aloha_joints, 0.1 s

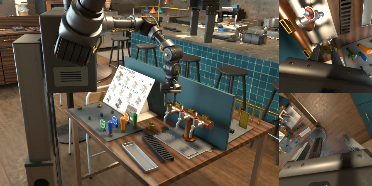R joints -21 147 45 103 -84 51 139, 436 -340 690, 0 0 -100, 0 -100 0, 110. L joints 90 30 -124 91 -56 -1 -126, 529 270 205, 0 0 -100, -99 13 0, 35. Torso joints 936. Base. Camera 140 -1113 817, 14 92 -36, 99 -15 2
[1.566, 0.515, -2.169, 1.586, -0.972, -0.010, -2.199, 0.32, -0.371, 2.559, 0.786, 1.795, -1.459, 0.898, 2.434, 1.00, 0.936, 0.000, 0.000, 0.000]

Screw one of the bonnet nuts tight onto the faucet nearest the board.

[1.557, 0.518, -2.154, 1.578, -0.982, -0.014, -2.348, 0.45, -0.373, 2.557, 0.787, 1.798, -1.457, 0.896, 2.437, 1.00, 0.937, 0.000, 0.000, 0.000]
